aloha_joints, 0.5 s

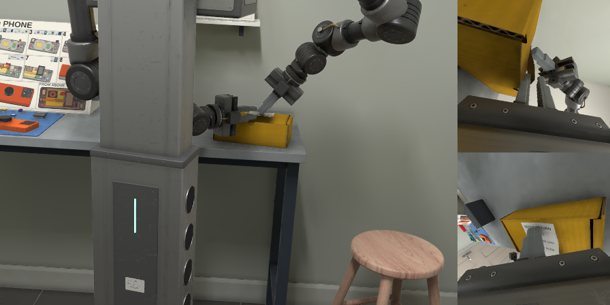R joints 50 45 -83 101 -46 -2 -47, 422 -156 87, -2 62 -79, -5 -79 -61, 0. L joints 8 3 -93 79 54 0 -71, 343 -138 92, 79 -61 -4, 5 0 100, 14. Torso joints 885. Base. Camera -1236 -452 495, 92 22 -31, 25 -97 5
[0.135, 0.061, -1.631, 1.372, 0.950, 0.008, -1.245, 0.13, 0.871, 0.786, -1.442, 1.758, -0.795, -0.041, -0.817, 0.00, 0.885, 0.000, 0.000, 0.000]

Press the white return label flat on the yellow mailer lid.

[0.105, 0.159, -1.697, 1.535, 1.023, -0.005, -1.319, 0.13, 0.873, 0.795, -1.441, 1.780, -0.802, -0.048, -0.804, 0.00, 0.885, 0.000, 0.000, 0.000]
